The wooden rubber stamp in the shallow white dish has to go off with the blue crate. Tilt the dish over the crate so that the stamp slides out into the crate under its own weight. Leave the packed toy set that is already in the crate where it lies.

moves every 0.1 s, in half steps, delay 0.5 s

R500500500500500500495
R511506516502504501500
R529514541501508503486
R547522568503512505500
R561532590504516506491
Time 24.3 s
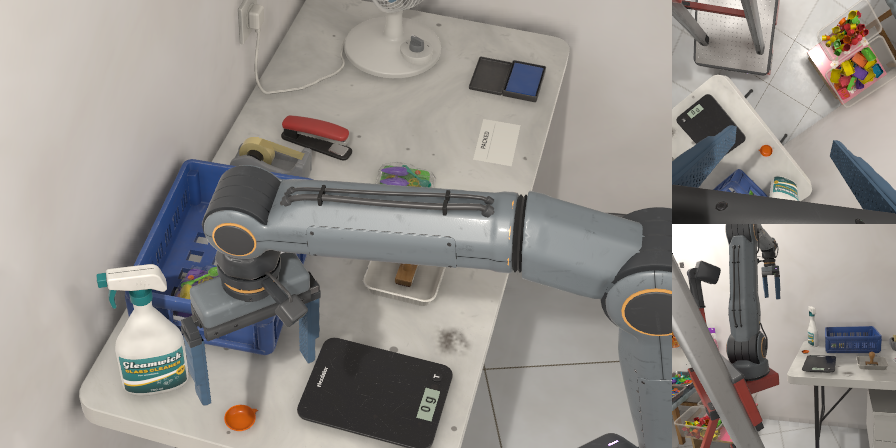C546 R474781455501600500411501454128e576707432

R571536599506518506500
R571536603507520504491
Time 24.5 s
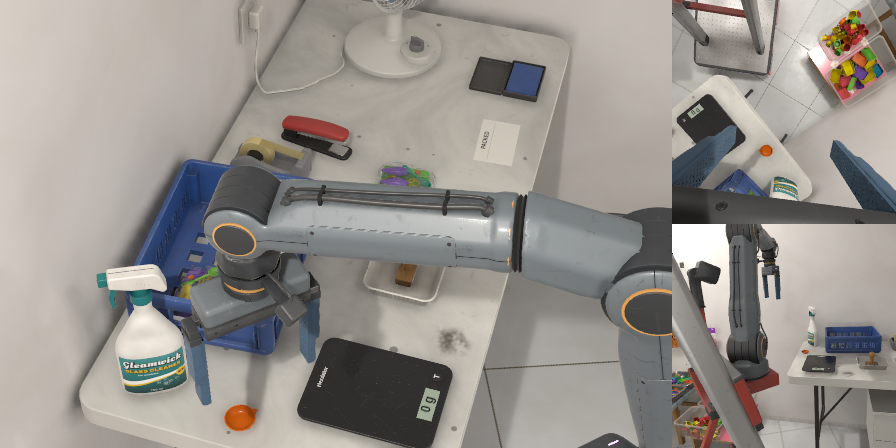C546 R474781456501600501411501455128e576707432

R569536603507520504500
R569540605506520506489
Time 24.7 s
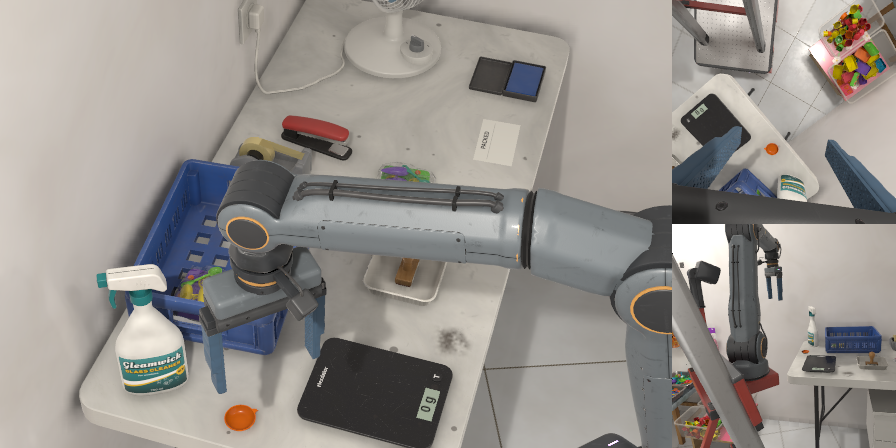C546 R478783461499600501409500458114e578707432

R571540603506520506500
R569540603506518506489
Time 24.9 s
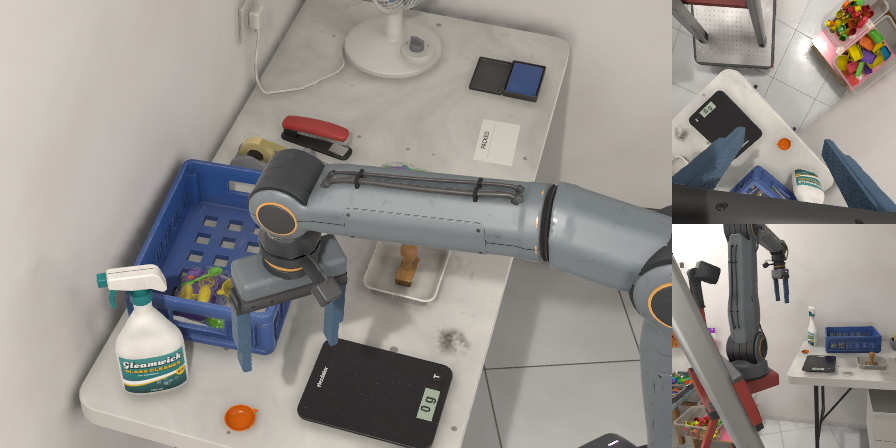C546 R485787471497600503407498464105e584706432

R569542605506518506500
R569542605506520506488
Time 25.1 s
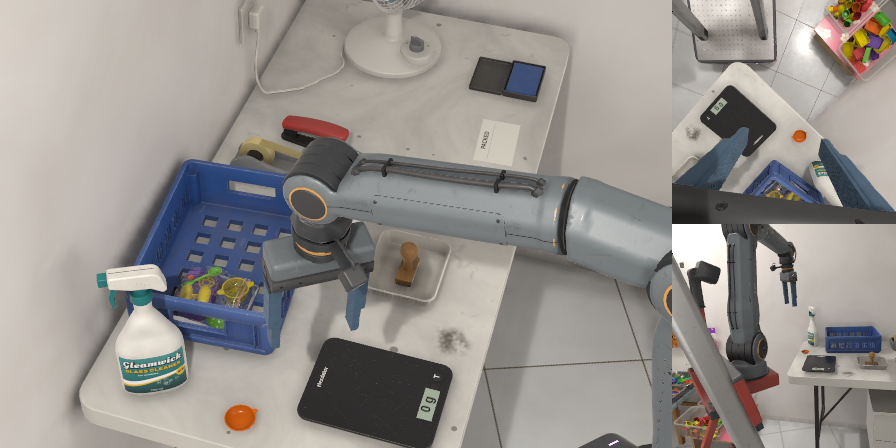C546 R493791482495600505404497471096e588705431

R568544602506520506500
R568544602506520506486
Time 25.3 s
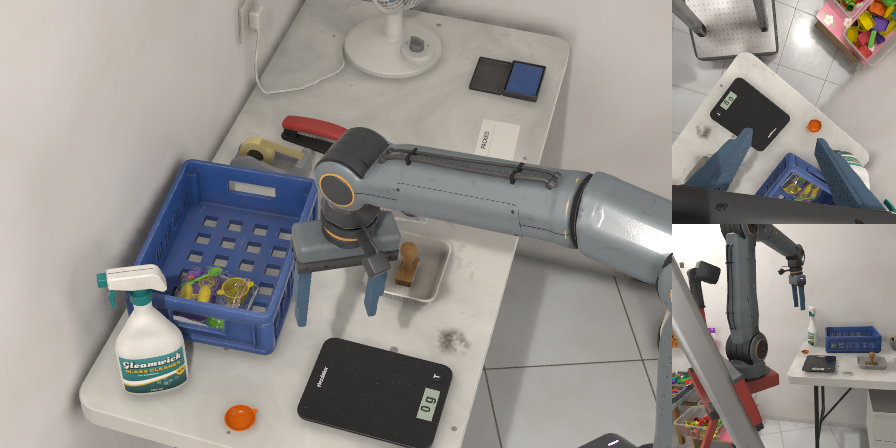C546 R500795493493600507403494478085e591705431

R568548602506520506500
R565548603506518506484
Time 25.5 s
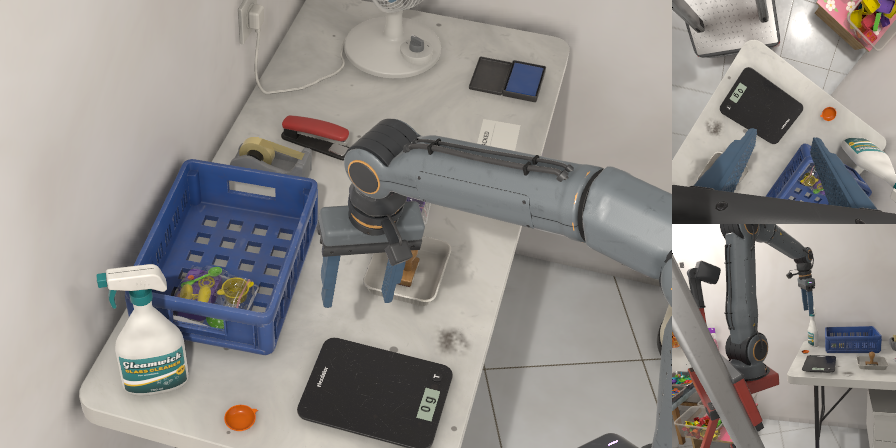C546 R508800504491599509402492484074e592705431

R563552603506518506500
R563554603504520508494
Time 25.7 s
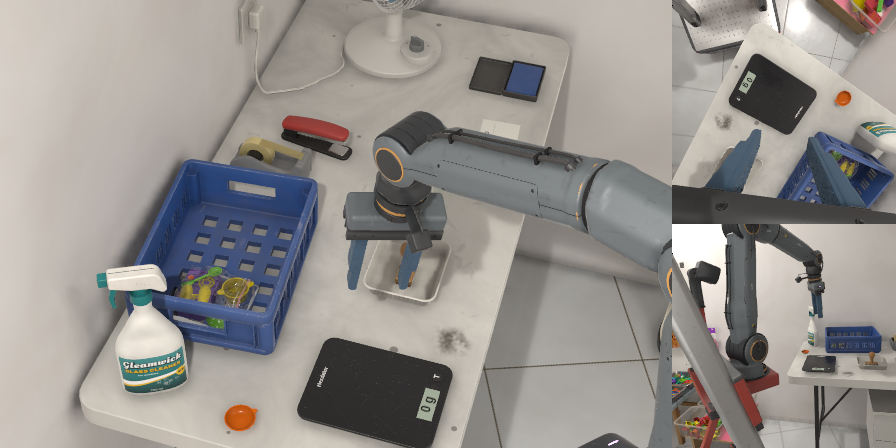C546 R515804515489599511401490492062e592705433

R560558600504520508500
R557564601504518508500
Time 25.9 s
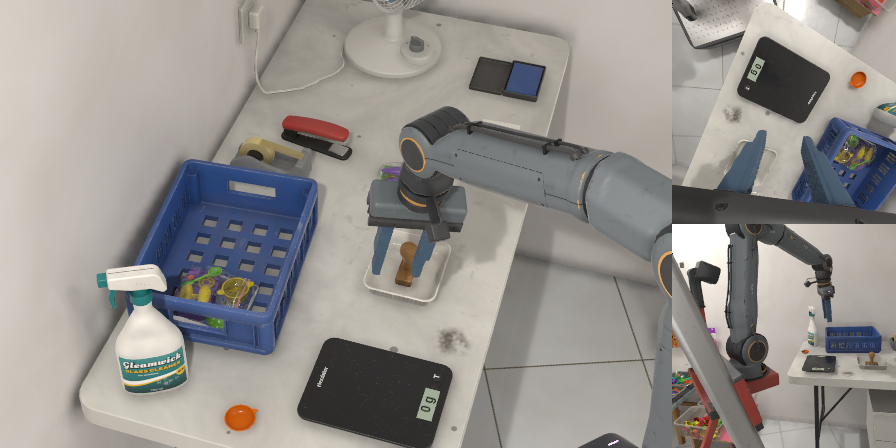C546 R523809526487598513401487499047e592705435

R552570597506518508500
R547578593505520510500
